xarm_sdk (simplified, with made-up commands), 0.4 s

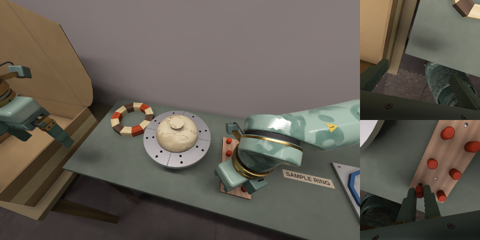R 376 -105 47, -1 0 -100, 52 -85 -1, 14. L 379 370 149, 0 0 -100, 0 -100 0, 110. Base. Camera 248 12 431, 65 10 -76, 15 -99 0
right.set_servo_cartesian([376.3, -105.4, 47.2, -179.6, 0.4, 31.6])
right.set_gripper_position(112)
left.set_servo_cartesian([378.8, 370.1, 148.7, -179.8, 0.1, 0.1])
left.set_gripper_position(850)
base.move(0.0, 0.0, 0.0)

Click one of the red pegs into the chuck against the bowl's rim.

right.set_servo_cartesian([391.4, -49.7, 109.7, -179.8, 0.5, 25.0])
right.set_gripper_position(0)
left.set_servo_cartesian([378.8, 370.2, 148.7, -179.9, 0.1, 0.1])
base.move(0.2, 0.1, 0.0)
